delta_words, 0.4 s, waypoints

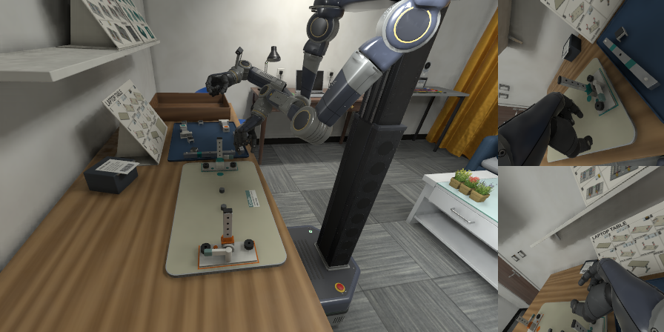R -117 205 914, 5 35 -93, -100 -4 -7, 17, tips 15 24 124, 15 69 126, 7 44 74, -10 40 66, -21 39 60. L 11 406 808, 14 93 -35, 92 1 38, 24, tips 15 -20 124, 15 -74 126, 7 -44 74, -10 -40 66, -21 -39 60. Base. Camera 1298, 3 51 86, 100 -5 0

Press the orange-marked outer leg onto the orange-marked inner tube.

R right 0 tipaway 0 close 1t500500500i500499500m500500500r500500500l500500500 L right 0 close 1t500500500m500501499r500500499l500500500 B513384499
